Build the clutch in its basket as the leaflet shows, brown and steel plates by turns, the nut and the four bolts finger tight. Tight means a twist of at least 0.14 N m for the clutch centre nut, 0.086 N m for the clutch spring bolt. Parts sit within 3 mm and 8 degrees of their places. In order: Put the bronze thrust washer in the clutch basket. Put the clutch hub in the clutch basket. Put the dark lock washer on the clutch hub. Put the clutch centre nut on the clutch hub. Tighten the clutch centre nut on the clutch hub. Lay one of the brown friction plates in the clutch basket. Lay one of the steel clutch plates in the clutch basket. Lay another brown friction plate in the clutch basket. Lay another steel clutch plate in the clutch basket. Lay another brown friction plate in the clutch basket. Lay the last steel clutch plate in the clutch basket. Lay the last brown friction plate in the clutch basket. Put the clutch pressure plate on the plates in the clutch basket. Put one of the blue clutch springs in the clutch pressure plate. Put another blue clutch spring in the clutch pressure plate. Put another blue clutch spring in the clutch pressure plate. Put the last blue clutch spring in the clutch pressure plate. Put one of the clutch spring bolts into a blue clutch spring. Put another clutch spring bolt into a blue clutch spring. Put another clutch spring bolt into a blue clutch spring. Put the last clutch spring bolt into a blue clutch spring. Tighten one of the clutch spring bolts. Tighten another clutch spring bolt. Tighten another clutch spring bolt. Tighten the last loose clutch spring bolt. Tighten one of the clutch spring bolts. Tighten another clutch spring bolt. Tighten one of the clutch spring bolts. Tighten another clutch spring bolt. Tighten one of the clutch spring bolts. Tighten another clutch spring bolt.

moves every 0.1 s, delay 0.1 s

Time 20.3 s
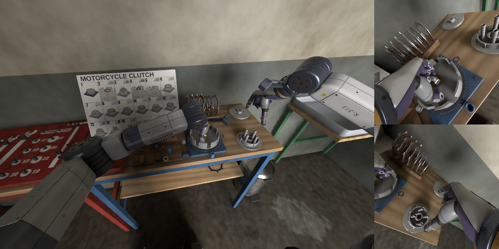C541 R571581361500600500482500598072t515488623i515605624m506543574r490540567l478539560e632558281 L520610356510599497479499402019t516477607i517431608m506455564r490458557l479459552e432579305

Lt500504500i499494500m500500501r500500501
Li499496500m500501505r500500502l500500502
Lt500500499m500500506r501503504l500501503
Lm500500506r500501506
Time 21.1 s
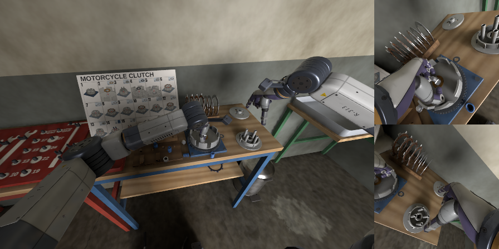C541 R571581361500600500482500598072t515488623i515605624m506543574r490540567l478539560e632558281 L520610356510599497479499402025t516481607i516426608m506455572r490459564l478460556e432579305

L500494500m500501500
L500491500
L500486500
L500482500m500500501r500500501l501500501
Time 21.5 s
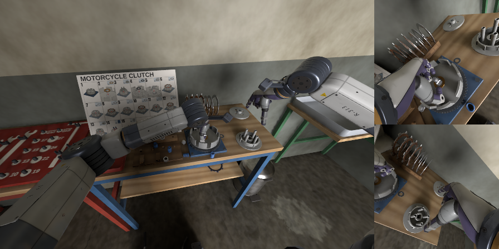C541 R571581361500600500482500598072t515488623i515605624m506543574r490540567l478539560e632558281 L520606356510599497479499402025t516481607i516426608m506457573r490459565l478460558e432577305

L500483500
L500486500
L500491500m500500501l500501501
hold
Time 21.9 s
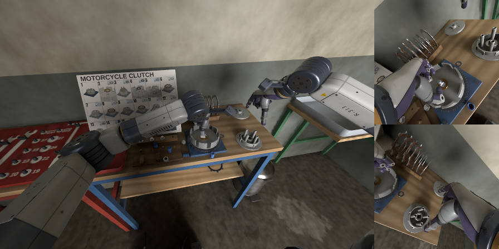C541 R571581361500600500482500598072t515488623i515605624m506543574r490540567l478539560e632558281 L520600356510599497479500402025t516481607i516426608m506457574r490459566l479460559e433574306

hold
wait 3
R501505498500496500500t500511501i500490501 L489496497500499500500
R502513496500491500500 L477491493500498501500e479493498
R504523492500484500500t500508501i500491501 L462486488501498502500
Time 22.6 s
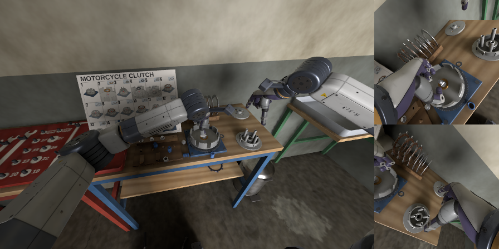C541 R571582361500600500480500598069t515490624i515603624m506543574r490540567l478539560e632558280 L518600355510599497480499402025t516481607i516426608m506457574r490459566l478461560e431574306

R505530490500479500500t500505500i500495500 L453482485501497503500
R505532490500480500500t500508501i500490501r500500499l501500499 L447480483500496503500
R505530492500483500500t500503500i500498500 L446480483500496503500
R503522496500490500500 L446481484500497503500
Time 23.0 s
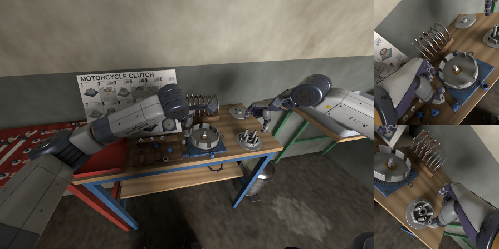C541 R573593357500600500455500589052t515501625i515592625m506543574r490540566l478539560e635558273 L499593349507600499484500401025t516481607i516426608m506457574r490459566l478461560e416571302

R501514499 L446480484500497503500e458488481
R500506500 L447480483500497503500
L448480484500496503500
R500500500 L458484487499497503500
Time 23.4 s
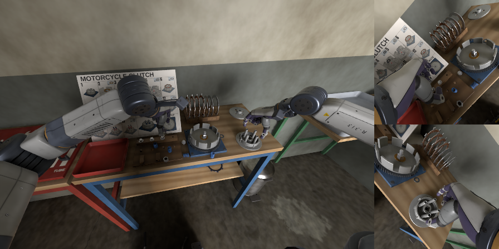C541 R573600356500600500447500585051t515501624i515592625m506543574r490540566l479539559e636558270 L477585342503600500489501401025t516481607i516426608m506457574r490459566l478461560e398568294

L469488490499498502500
L485494495
L494498499
hold
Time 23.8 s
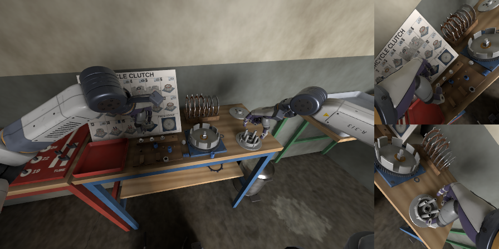C541 R573600356500600500447500585051t515501624i515592625m506543574r490540566l479539559e636558271 L463580338501600500492500400025t516481607i516426608m506457574r490459566l478461560e389565287

hold
hold
R500503500
R500506500
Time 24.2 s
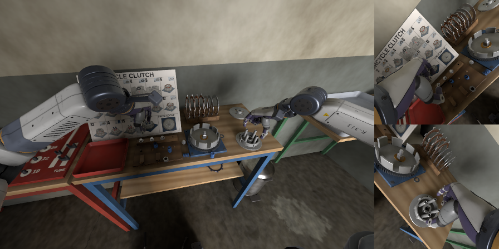C541 R573600356500600500447500585051t515501624i515592625m506543574r490540566l479539559e636558271 L463580338501600500492500400025t516481607i516426608m506457574r490459566l478461560e389565287

R500509500501500501500
R500509500
R500508500
R499507500
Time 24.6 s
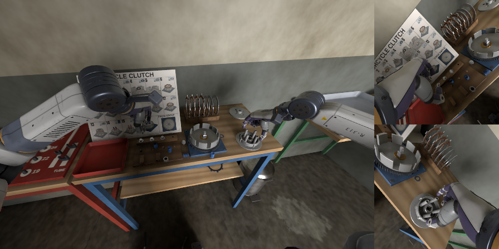C541 R573603356500600501447499585051t515501624i515592625m506543574r490540566l479539559e636558270 L463580338501600500492500400025t516481607i516426608m506457574r490459566l478461560e389565288

R499506500
R500504500
hold
hold
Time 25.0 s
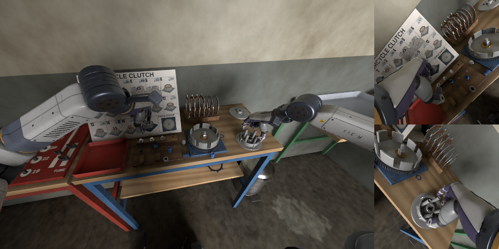C541 R573605356500600501447499585051t515501624i515592625m506543574r490540566l479539559e636558270 L463580338501600500492500400025t516481607i516426608m506457574r490459566l478461560e389565288

R500500500
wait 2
Rt500505500i500494500
hold
Ri500494500
Rt500504500i500494500
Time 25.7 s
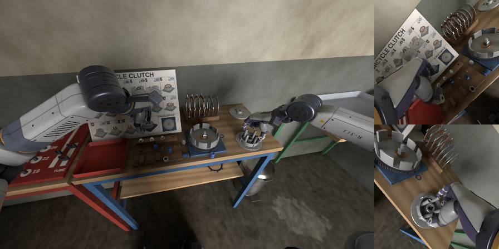C541 R573605356500600501447499585045t515505624i515587625m506543574r490540566l479539559e636558270 L463580338501600500492500400025t516481607i516426608m506457574r490459566l478461560e389565288

Rt500504500i500494500
Rt500504500i500499500
Rt500502500i500497500
Rt500509500i500491500m500500498r500501499l500500499
Rt501515499i501483499m500500497r500500497l500500497
Rt501517499i501481498m500500497l501500497
Rt501518499i502481498m500500497r500500497
Rm500500497r500500497l501501497
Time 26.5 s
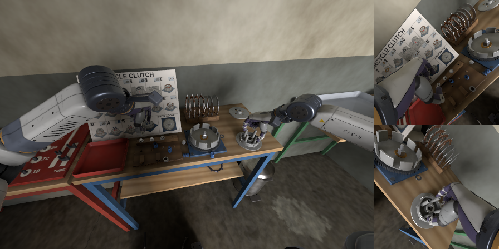C541 R573605356500600501447499585039t515509624i515583625m506544571r490540563l479539557e636558270 L463580338501600500492500400025t516481607i516426608m506457574r490459566l478461560e389565287

Rt501518498m500500497
Ri501481498m500500497r500500497
Rm500500497r500501497l500500498
hold
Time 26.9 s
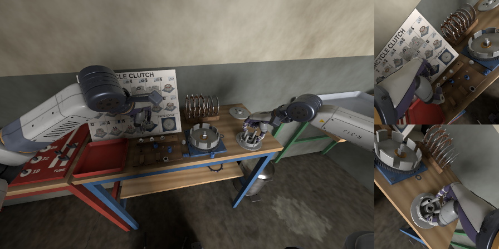C541 R573605356500600501447499585039t515509624i515583625m506544567r490540559l479540554e636558270 L463580338501600500492500400025t516481607i516426608m506457574r490459566l478461560e389565287

R500497500m500500497r500501498l500500498
R500494500
R500489500
R500485500m500501498r500501499l500501499
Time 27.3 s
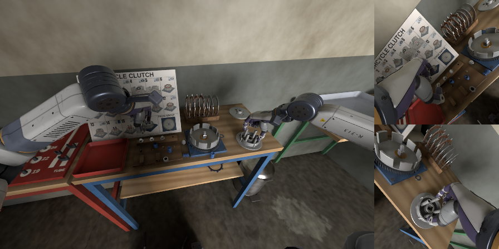C541 R573604356500600501447499585039t515509624i515583625m506544564r490541558l479540552e636558270 L463580338501600500492500400025t516481607i516426608m506457574r490459566l478461560e389565287

R500483500
R499482500
R497482500r499501499l500501499
R493481499
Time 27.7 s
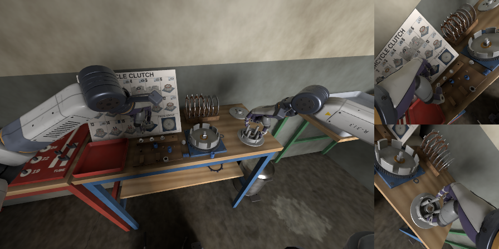C541 R573597356500600501447499585040t515509624i515583625m506545563r490542557l478541551e636558270 L463580338501600500492500400025t516481607i516426608m506457574r490459566l478461560e389565287

R480476499499502500500
R467472499499504500500
R455476500500508500500
R449485500500511500500e479504542
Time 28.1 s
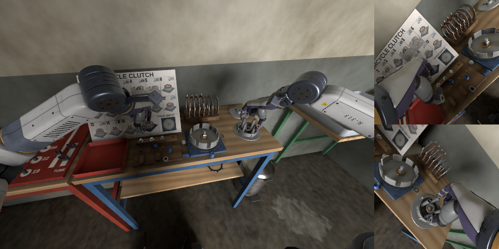C541 R561587356499600500453500588040t515509624i515582625m506545563r490542556l478542551e632559281 L463580338500600500492500400025t516481607i516426608m506457574r490459566l478461560e389565287

R445492500500513500500e472503548
R444497499500514500500
R442499499500515500500
R443499499500514500500
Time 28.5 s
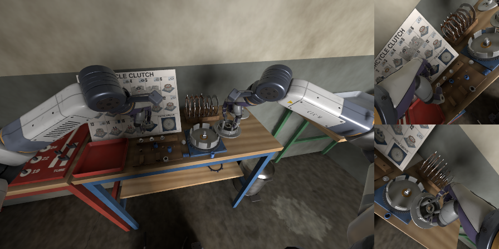C541 R540585356499600500469500595040t515509624i515582625m506545563r490542556l478542551e623560295 L463579338500600500492500400025t516481607i516426608m506457574r490459566l478461560e389565287

R448501499500510500500
R458503499500506500500
R475507500
R491508500
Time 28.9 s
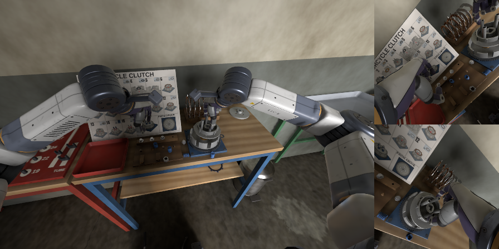C541 R521586355500600500481500598040t515509624i515582625m506545563r490542556l478542551e605562313 L463579338501600500492500400025t516481607i516426608m506457574r490459566l478461560e389565287

R499506500
R501502499
hold
hold
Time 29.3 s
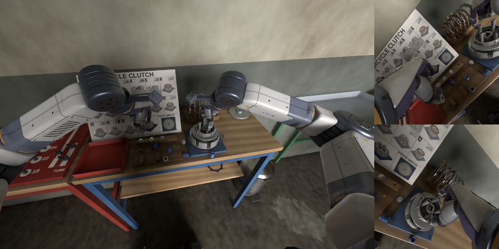C541 R520588355500600500481500598040t515509624i515582625m506545563r490542556l478542551e603563314 L463579338501600500492500400025t516481607i516426608m506457574r490459566l478461560e389565287

hold
hold
R500499501500500499500
R499500502501500498500
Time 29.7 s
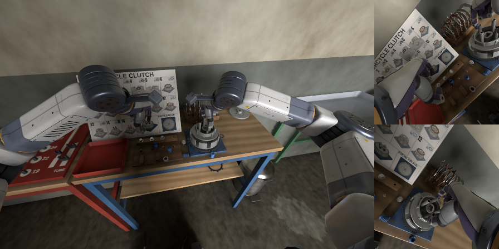C541 R520588355500600500481500598040t515509624i515582625m506545563r490542556l478542551e603563314 L463579338501600500492500400025t516481607i516426608m506457574r490459566l478461560e389565287

R499502502501500498500
R499503501
R500504500
R500505500
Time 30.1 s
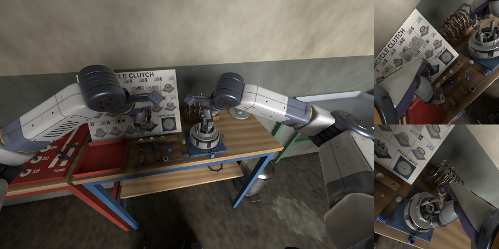C541 R519590356502600501481499598040t515509624i515582625m506545563r490542556l478542551e602563314 L463579338501600500492500400025t516481607i516426608m506457574r490459566l478461560e389565287

R500506500
R500505500
R500505499
R500505499
